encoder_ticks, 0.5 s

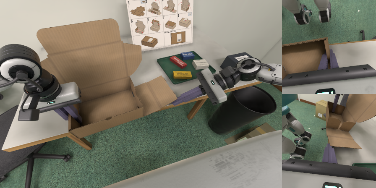R joints 36 87 -58 113 -43 50 -95, 372 -237 825, 13 79 -60, 99 -6 14, 0. L joints 76 42 -76 116 -98 98 -105, 399 159 827, 0 0 -100, -6 100 0, 9. Torso joints 275. Base. Head -16 52. Camera 142 -21 1237, 59 -17 -79, -27 -96 0
2460,3043,1390,3334,1554,2617,972,0,2912,2530,1180,3366,935,3163,854,9,275,0,0,2048,1867,2639

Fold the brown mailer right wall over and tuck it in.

2545,2937,1422,3229,1528,2782,619,43,2913,2528,1178,3369,935,3164,832,0,275,0,0,2048,1866,2639
